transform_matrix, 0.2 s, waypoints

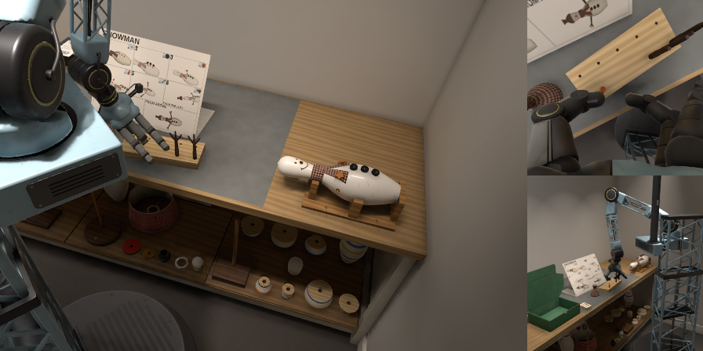R 366 353 105, 35 2 -94, 13 -99 2, 31, tips 0 -28 158, 30 125 157, 0 26 160, -30 125 157. Base. Camera 23 -619 961, 48 51 -71, 79 -61 10
matrix: 0.929 0.125 0.349 0.366 0.125 -0.992 0.025 0.353 0.350 0.020 -0.937 0.105; gripper: 0.031; thumb: 0.000 -0.028 0.158; index: 0.030 0.125 0.157; middle: 0.000 0.026 0.160; ring: -0.030 0.125 0.157
base: 0.000 0.000 0.000

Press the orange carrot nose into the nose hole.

matrix: 0.936 0.080 0.342 0.353 0.074 -0.997 0.031 0.373 0.343 -0.004 -0.939 0.088; gripper: 0.030; index: 0.030 0.124 0.156; middle: 0.000 0.025 0.160
